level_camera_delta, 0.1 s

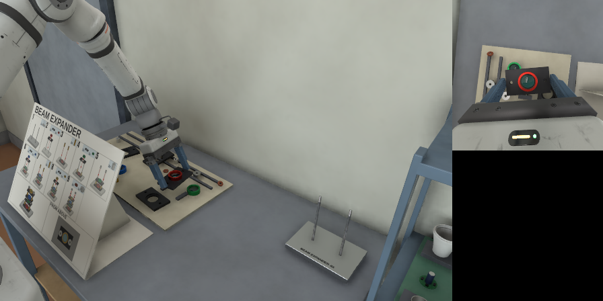R -146 549 802, 36 91 -22, -51 -1 -86, 94. Base. Camera 629, 0 51 86, 100 0 0

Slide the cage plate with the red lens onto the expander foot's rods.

R545484473500481500490 B500500500
